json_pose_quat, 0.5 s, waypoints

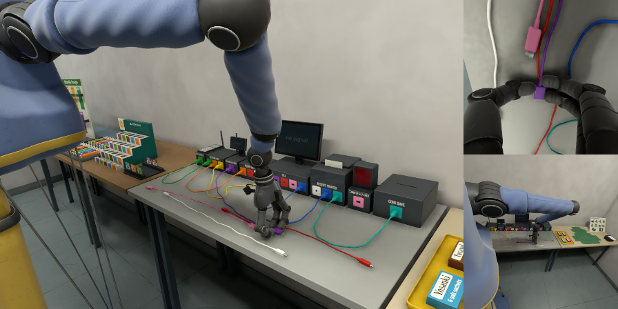R 424 -676 4, 8 -9 -99, 99 -9 8, 10, tips 0 -20 158, 15 10 159, -15 17 159. Base. Camera -368 -1119 570, 77 56 -31, 57 -82 -9
{"arm": {"position": [0.424, -0.676, 0.004], "rotation": [0.061, 0.739, 0.671, -0.004], "gripper": 0.010, "thumb": [0.000, -0.020, 0.158], "index": [0.015, 0.010, 0.159], "middle": [-0.015, 0.017, 0.159]}, "base": [0.000, 0.000, 0.000]}

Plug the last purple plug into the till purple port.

{"arm": {"position": [0.438, -0.662, 0.043], "rotation": [0.061, 0.716, 0.696, -0.001], "gripper": 0.000, "thumb": [0.000, 0.001, 0.146], "index": [0.015, -0.007, 0.150], "middle": [-0.015, 0.000, 0.151]}}
